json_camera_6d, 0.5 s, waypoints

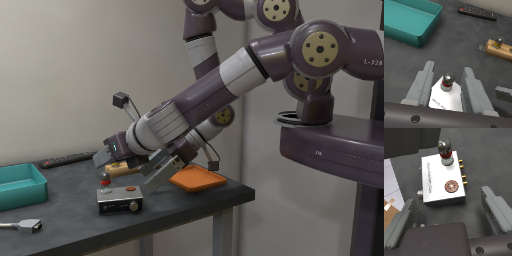R -102 114 865, -75 66 -7, -27 -21 94, 94. L -183 67 811, -65 35 68, 68 -15 72, 40. Camera 1160, 1 -98 -21
{"right": {"position": [-0.102, 0.114, 0.865], "rotation": [-0.608, -0.720, -0.335, -0.269, -0.210, 0.940], "gripper": 0.094}, "left": {"position": [-0.183, 0.067, 0.811], "rotation": [-0.351, -0.925, 0.144, 0.678, -0.145, 0.720], "gripper": 0.040}}

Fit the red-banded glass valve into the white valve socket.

{"right": {"position": [-0.059, 0.089, 0.900], "rotation": [-0.608, -0.720, -0.334, -0.269, -0.208, 0.940], "gripper": 0.094}, "left": {"position": [-0.215, 0.021, 0.768], "rotation": [-0.355, -0.923, 0.147, 0.680, -0.147, 0.719], "gripper": 0.040}}
